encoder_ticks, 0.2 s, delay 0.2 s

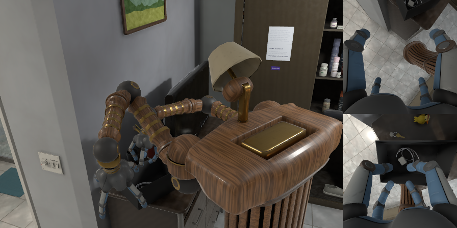R joints 11 91 -81 106 -97 92 47, 581 159 1315, 15 12 -98, -67 -72 -19, 60, tips 0 -40 179, 40 0 178, 0 40 179, -40 0 179. L joints -2 122 61 142 -131 -105 -32, 233 464 1478, 33 -23 -91, 32 -88 34, 195, tips 0 110 179, 110 0 179, 0 -110 179, -110 0 179. Torso joints 545. Camera -629 822 2220, 74 -53 -42, -60 -80 -4
2174,3081,1122,3254,949,3096,2585,60,0,-40,179,40,0,178,0,40,179,-40,0,179,2027,3431,2738,3660,556,849,1679,195,0,110,179,110,0,179,0,-110,179,-110,0,179,545

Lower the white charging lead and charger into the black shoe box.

2246,3098,1158,3412,845,3041,2668,60,0,-40,179,40,0,178,0,40,179,-40,0,179,2028,3431,2740,3658,558,849,1680,195,0,110,179,110,0,179,0,-110,179,-110,0,179,545
